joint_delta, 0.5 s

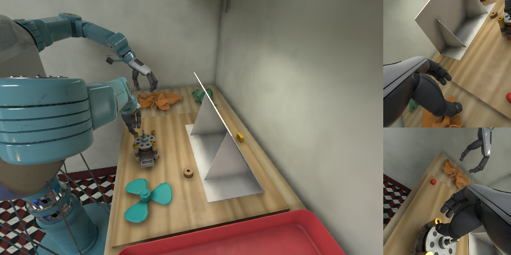R joints 101 22 -112 113 72 -34 21, 387 36 135, 0 0 -100, 22 98 0, 23, tips 15 28 124, 23 66 126, 6 66 125. L joints 100 84 -106 128 65 -46 30, 429 310 167, 0 0 -100, -92 39 0, 53, tips 15 -13 124, 24 -80 125, 6 -81 125. Torso joints 318. Base. Camera 482 -544 547, 16 79 -60, 98 -20 1

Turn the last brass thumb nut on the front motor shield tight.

R475498493493467506510497t500501500i500499500m500499500 L500500500500500500500499t500500500i500500500m500501500 B500500500
